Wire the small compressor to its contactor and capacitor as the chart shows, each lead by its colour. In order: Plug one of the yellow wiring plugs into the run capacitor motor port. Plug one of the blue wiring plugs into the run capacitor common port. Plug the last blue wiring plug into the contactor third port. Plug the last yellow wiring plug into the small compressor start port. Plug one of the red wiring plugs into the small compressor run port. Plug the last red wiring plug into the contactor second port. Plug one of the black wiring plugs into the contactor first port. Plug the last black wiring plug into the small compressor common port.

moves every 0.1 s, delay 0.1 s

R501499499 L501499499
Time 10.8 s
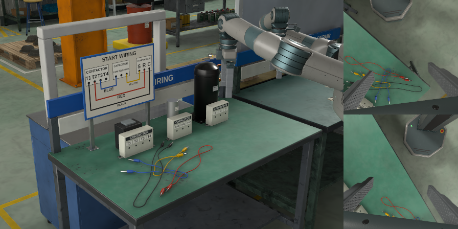C523 R619660764500600500501500400128e625624842 L551652682500600500501500400128e592597609

R501501499 L502501499
R501505499e499508500 L502505499e499508502
R502512499e499514499 L502512499e499514501
R502519499e499521499 L501519498e499521501
R501525498e499526500 L501525498e498526501
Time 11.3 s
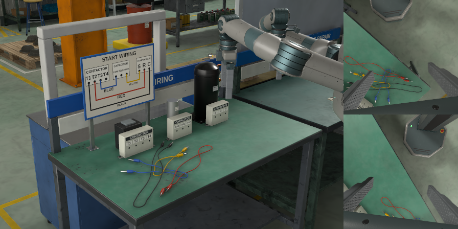C523 R618661765500600500501500400128e626626842 L551654682500600500501500400128e592598609

R501528498e499529500 L501529499e498529501
R501528499e499529500 L501529499e498530501
R502525499e499527500 L501525499e499527501
R502523499e499525500 L502522499e499525501
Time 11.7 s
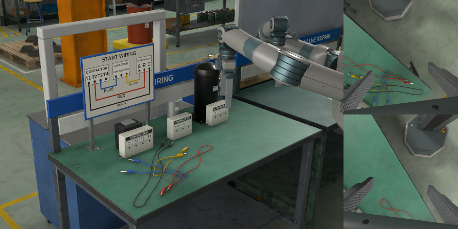C523 R618672764500600500501500400128e626637842 L551665682500600500501500400128e592609608

R502521498e499524499 L502521499e499524502
R502523498e499525499 L502523499e499526502
R501524499e499527499 L501525499e499527502
R501524499e499527499 L501524499e499527502
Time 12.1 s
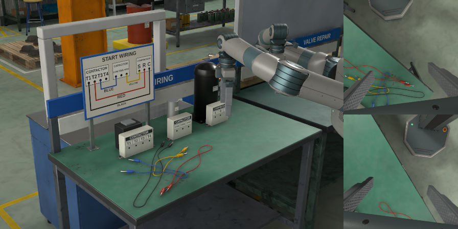C523 R619679764500600500501500400128e626643842 L551671682500600500501500400128e592615608

R501524499e499527500 L501524499e499527501
R501523499e499526499 L502523499e499526501
R502523499e499526499 L502523498e499526501
R502523499e499526499 L502523498e499526501
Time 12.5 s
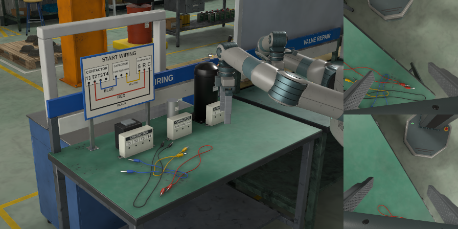C523 R618688764500600500501500400128e626652842 L551680682500600500501500400128e592624608

R501523499e499525499 L501523499e499525502
R501522499e499524499 L501523499e499525502
R501522499e499524499 L501523499e499525502
R501523499e499525499 L501523499e499525502
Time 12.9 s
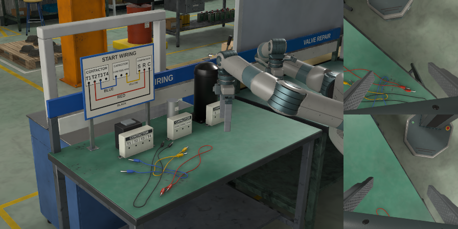C523 R618696764500600500501500400128e626660842 L551688682500600500501500400128e592632608

R501520499e499524499 L501520499e500524502
R501515499e498520498 L501515499e500521503
R502508499
L502502499
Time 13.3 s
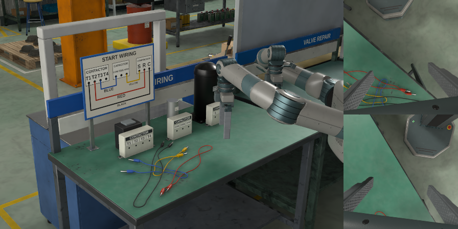C523 R618703765500600500501500400128e626667842 L551696682500600500501500400128e592640609

hold
hold
hold
hold
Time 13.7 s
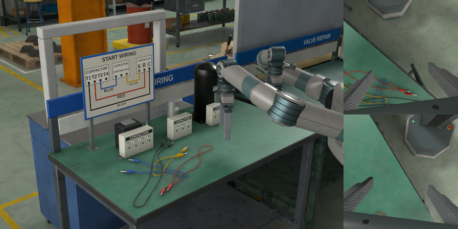C523 R619704765500600500501500400128e626669842 L551696682500600500501500400128e592641609

B500500498
R501499498 B501500493
B503501485
B505502476
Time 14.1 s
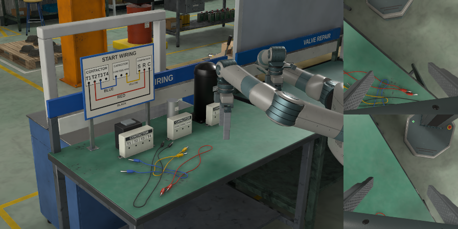C523 R620704766500600500499500400128e628669843 L551696685500600500499500400128e590641611

B507502467
B508502458
B509503451
B510503444
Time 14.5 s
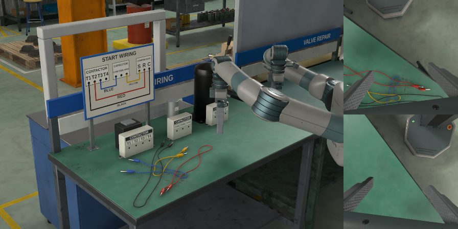C523 R624704773500600500489500401128e638669848 L547696700500600500489500401128e581641620

B512503437
B513503431
B514504427
B515504423
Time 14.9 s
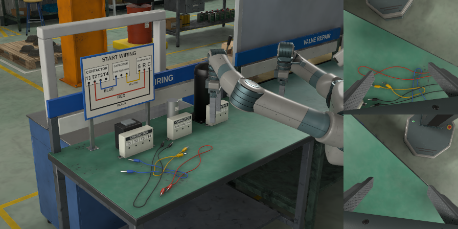C523 R635704786500600500470500405128e662669857 L546696728500600500471500404128e565641642

R501499499 B515504420
B515504417
B516504416
B516504416
